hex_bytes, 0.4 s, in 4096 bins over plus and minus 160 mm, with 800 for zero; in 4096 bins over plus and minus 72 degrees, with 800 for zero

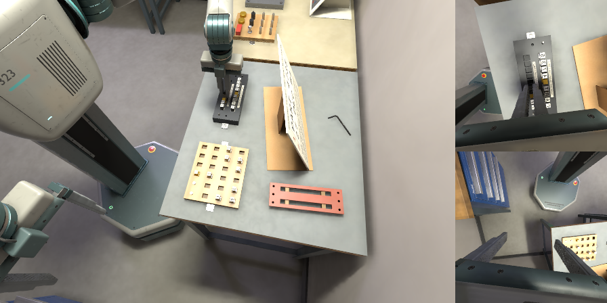R -320 466 49, 0 100 0, 44 0 90, 128. L -47 685 592, 0 100 0, 98 0 -20, 11. Base. Camera 1540, -5 89 45, 100 5 0

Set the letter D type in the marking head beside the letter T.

80080080080080080000080180484C800800800F1E800800800
